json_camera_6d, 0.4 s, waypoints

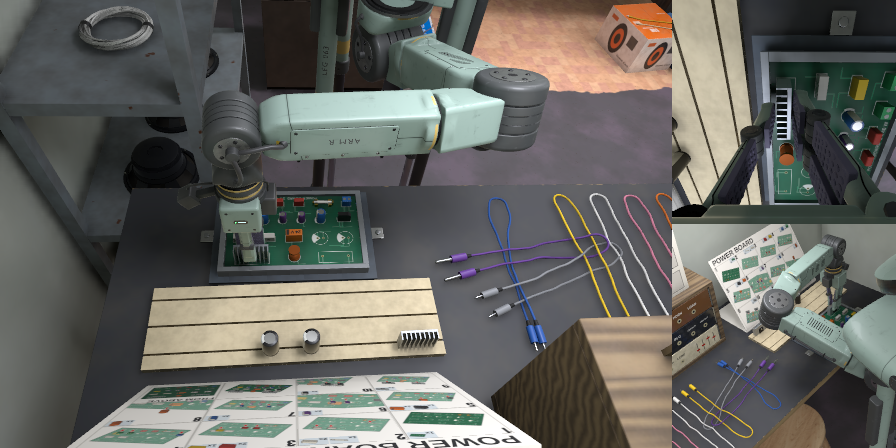R -138 34 748, -6 59 81, -7 -81 58, 18. Base. Camera 694, 6 -59 -81
{"arm": {"position": [-0.138, 0.034, 0.748], "rotation": [-0.996, 0.019, -0.091, -0.069, -0.809, 0.583], "gripper": 0.018}, "base": [0.000, 0.000, 0.000]}

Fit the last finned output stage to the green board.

{"arm": {"position": [-0.137, 0.028, 0.740], "rotation": [-0.996, 0.019, -0.092, -0.069, -0.809, 0.584], "gripper": 0.024}, "base": [0.000, 0.000, 0.000]}
